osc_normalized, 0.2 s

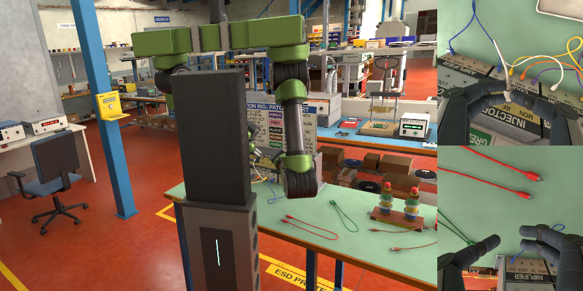R 302 -239 110, 28 0 -96, 0 100 0, 27, tips 0 -23 130, 12 21 130, -12 21 130. L 541 22 172, 32 -28 -91, 19 96 -23, 4, tips 0 8 126, 12 -13 131, -12 -13 132. Base. Camera -1006 -353 838, 88 33 -33, 32 -94 -9

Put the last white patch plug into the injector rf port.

[0.000, 0.000, 0.000, 0.000, 0.000, 0.000, 0.58, 0.000, 0.000, 0.000, 0.000, 0.000, 0.000, 0.000, 0.000, 0.000, 0.153, -0.006, -0.127, 0.111, 0.003, -0.241, 1.00, 0.000, 0.000, 0.000, 0.000, 0.000, 0.000, 0.000, 0.000, 0.000, 0.000, 0.000, 0.000]
